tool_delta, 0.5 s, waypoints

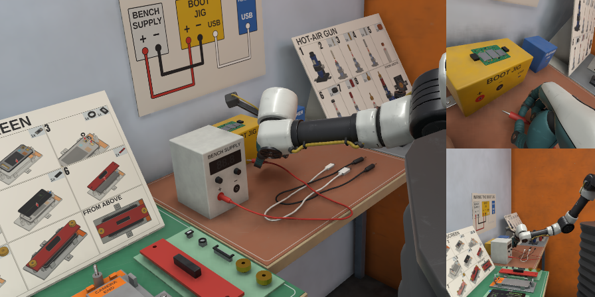R 45 483 1004, -32 94 13, 38 0 92, 0, tips 18 34 106, 19 54 108, 7 45 63, -10 43 56, -22 42 51. Base. Camera 514, -4 40 92, 100 9 0

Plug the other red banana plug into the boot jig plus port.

R506499483500500500499t500502498i501494497m500500500r500500500l501500500 B500500500
